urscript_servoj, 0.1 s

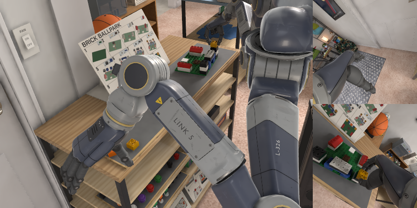R joints 76 30 -1 83 33 -94 -56, 297 -604 98, 0 0 -100, 98 -19 0, 26, tips 16 25 125, 24 65 125, 6 66 125, -10 43 56, -22 42 51. L joints 85 71 -61 119 53 -102 49, 401 410 296, 0 0 -100, -82 -57 0, 96, tips 15 12 123, 21 -106 124, 4 -106 125, -13 -107 122, -28 -104 102. Torso joints 687. Base. Camera 144 747 755, 27 -75 -60, -96 -28 -9
servoj([1.3224, 0.5161, -0.0106, 1.4504, 0.5783, -1.6352, -0.9841]) # right
rq_move(186) # right
set_thumb([0.016, 0.025, 0.125]) # right
set_index([0.024, 0.065, 0.125]) # right
set_middle([0.006, 0.066, 0.125]) # right
set_ring([-0.010, 0.043, 0.056]) # right
set_little([-0.022, 0.042, 0.051]) # right
servoj([1.4875, 1.2387, -1.0679, 2.0775, 0.9182, -1.7779, 0.8490]) # left
rq_move(0) # left
set_thumb([0.015, 0.012, 0.123]) # left
set_index([0.021, -0.106, 0.124]) # left
set_middle([0.004, -0.106, 0.125]) # left
set_ring([-0.013, -0.107, 0.122]) # left
set_little([-0.028, -0.104, 0.102]) # left
set_torso([0.687])
set_base([0.000, 0.000, 0.0000])

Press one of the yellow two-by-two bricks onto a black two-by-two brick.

servoj([1.3220, 0.5133, -0.0106, 1.4442, 0.5780, -1.6273, -0.9888]) # right
rq_move(225) # right
set_thumb([0.018, 0.050, 0.117]) # right
set_index([0.022, 0.052, 0.121]) # right
set_middle([0.005, 0.055, 0.120]) # right
set_ring([-0.010, 0.043, 0.055]) # right
set_base([0.000, 0.000, 0.0001])
